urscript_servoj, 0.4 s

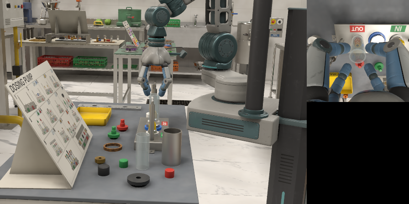R joints 44 -100 -5 134 0 50 -17, 324 100 155, 1 1 -100, 28 96 1, 49, tips 0 -34 157, 34 0 158, 0 34 157, -34 0 157. Torso joints 594. Base. Camera -407 1343 463, 49 -84 -24, -86 -51 3
servoj([0.7657, -1.7476, -0.0867, 2.3454, 0.0021, 0.8754, -0.3046])
rq_move(178)
set_thumb([0.000, -0.034, 0.157])
set_index([0.034, 0.000, 0.158])
set_middle([0.000, 0.034, 0.157])
set_ring([-0.034, 0.000, 0.157])
set_torso([0.594])
set_base([0.000, 0.000, 0.0000])

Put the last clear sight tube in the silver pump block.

servoj([0.6591, -1.7981, -0.1492, 2.2031, 0.0057, 1.0809, -0.1511])
set_middle([0.000, 0.033, 0.157])
set_base([0.000, 0.000, -0.0004])
